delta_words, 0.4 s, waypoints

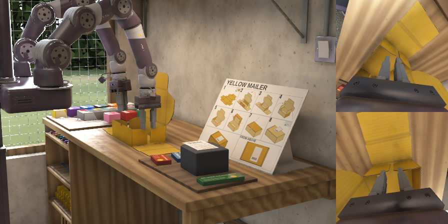R -81 387 1870, 0 100 0, -90 0 -44, 32. L -198 346 2056, 9 99 -8, 53 2 85, 16. Base. Camera 1316, 0 17 98, 100 0 0

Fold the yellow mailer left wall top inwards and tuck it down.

R right 1 down 10 tipaway 0 open 2 L left 21 down 4 away 47 tipaway 2 ccw 16 tipleft 3 close 4 B500500500
